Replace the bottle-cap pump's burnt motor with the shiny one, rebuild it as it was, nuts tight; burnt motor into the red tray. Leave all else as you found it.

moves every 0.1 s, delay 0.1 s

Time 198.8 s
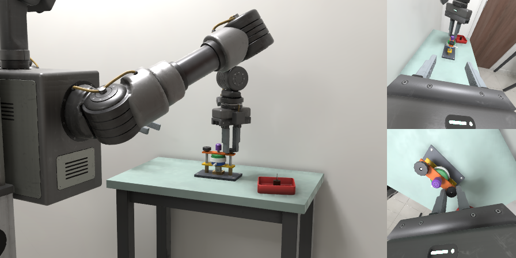C510 R528578601500600500594500534024e532494541 L469565626589526463462500407070e350518653

R500500501500560500500e500500500
R500500501500561500500
R500500501500561500500e499498499
R500500501500560500500
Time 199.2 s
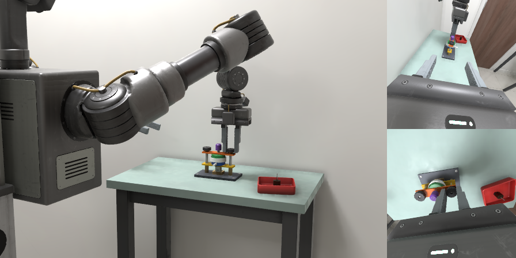C510 R528578601500600500585500448024e532494542 L469565626589526463462500407070e350518653

R500500501500560500500e500499499
R500500500500560500500e499497499
R500500501500560500500e499498499
R500500501500560500500e499499500
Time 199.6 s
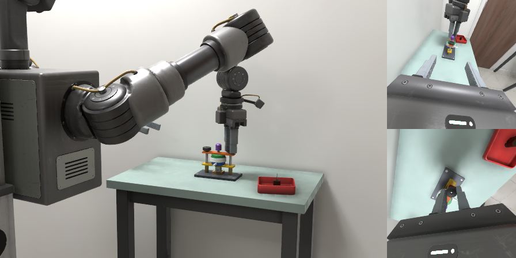C510 R528578601500600500513500401024e532494541 L469565626589526463462500407070e350518653

R500500501500560499500
R500500501500560499500e500499500
R500500501501559500500
R500500501501560500500e500499499
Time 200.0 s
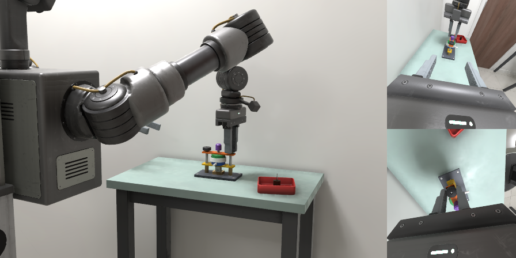C510 R528578601500600499432500427024e532494542 L469564626589526463462500407070e350518653

R500500501501561500500e499499499
R500500501501560500500e500499499
R500500501501559500500e501500499
R500500501500558500500
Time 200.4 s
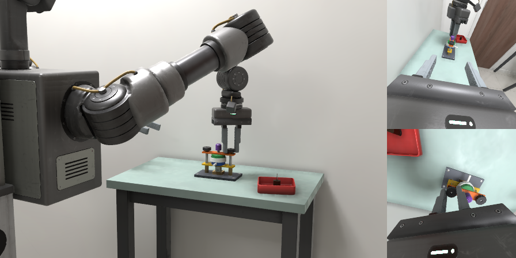C510 R528578601500600500400500508024e532494542 L469564626589526463462500407070e350518653

R500500501500548500500e500501500
R500500501500535499500e498496499
R500500501500519499500
hold
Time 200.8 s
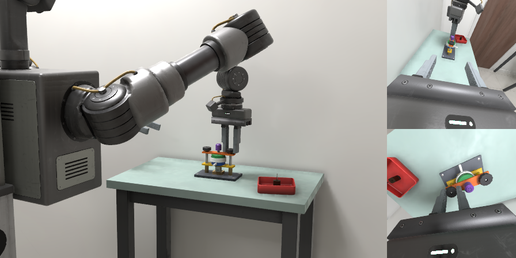C510 R528578601500600500419500558024e532494542 L469565626589526463462500407070e350518653

hold
R500500501500495500510
R500500501500487500505
R500500501500468499500
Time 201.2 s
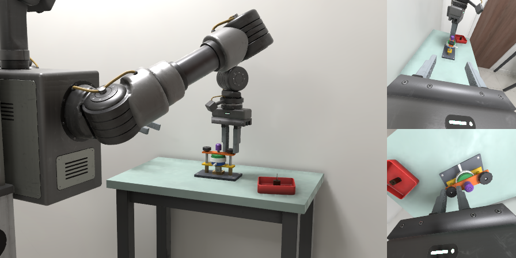C510 R528578602500600500415500552032e532494542 L469565626589526463462500407070e350518653

R500500500500449500500e495490499
R500499499500441500500
R500499499500440500500
R500500499500441500500e499498499
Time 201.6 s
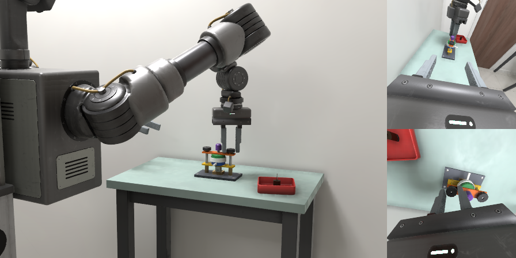C510 R528578602500600500403500474029e529490542 L469565626589526463462500407070e350518653

R500500500500439500500e501501499
R500500500500440500500
R500500500500440500500e500500500
R499499500500440500500
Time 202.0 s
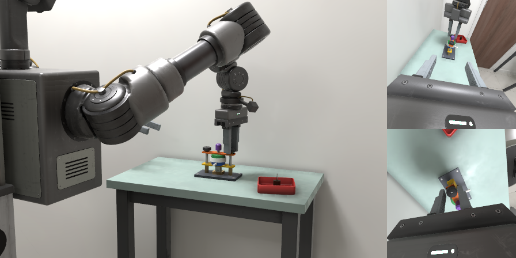C510 R528578602500600500460500409029e530490542 L469565626589526463462500407070e350518653

R500500500500440500500e501502500
R500500500500440500500
R500500500500440500500e502502499
R500499500500439500500
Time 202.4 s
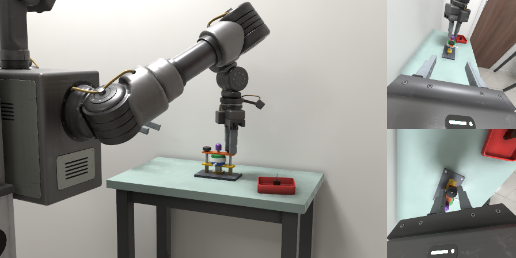C510 R528578602500600500546500411029e530490542 L469565626589526463462500407070e350518653

R500500500500440500500e501501499
R500500500500440500500
R500500500500441500500e500499499
R500499500500440500500e501501499
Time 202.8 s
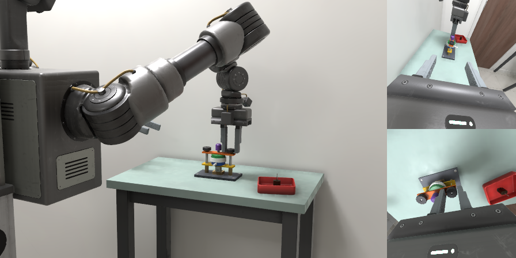C510 R528578602500600500595500469029e529490542 L469565626589526463462500407070e350518653

R500500499500440500500
R500500500500440500500e501501499
R499499500500439500500
R500500500500439500500e501501499
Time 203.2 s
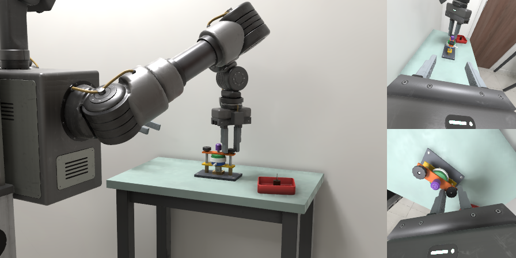C510 R528578602500600500577500564029e529490542 L469565626589526463462500407070e350518653

R500500500500442500500
R500500500500453500500e501501500
R500499500500465500485
R500500499500486500500e502504500
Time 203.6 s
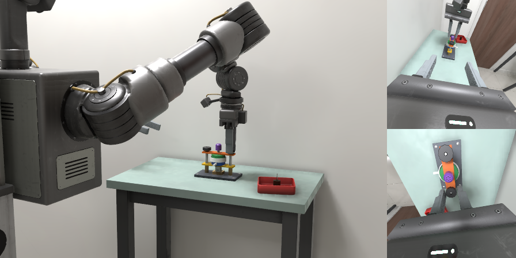C510 R528578602500600500517500599029e530490541 L469565626589526463462500407070e350518653

R500500500500506500500
R500500501500531500500
R500500501500550500500
R500500501501559500500
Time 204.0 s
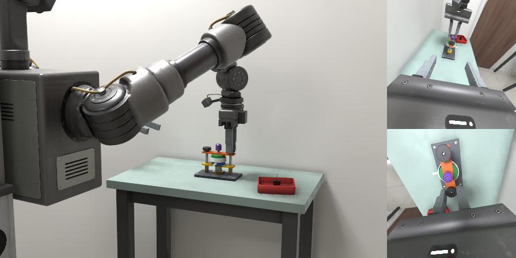C510 R528578601500600500552500586024e531493542 L469565626589526463462500407070e350518652

R500500501501561500500e503504499
R500500500501561500500e501500500
R500500501501560500500e501501500
R500500501500561500500e500500500
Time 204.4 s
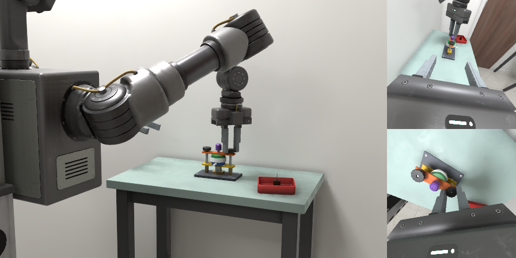C510 R528578601500600500599500513024e532494541 L469565626589526463462500407070e350518653

R500500501500560500500
R500500501500559500500e500499499
R500500501500560500500e499498499
R500500501500560500500e498497499
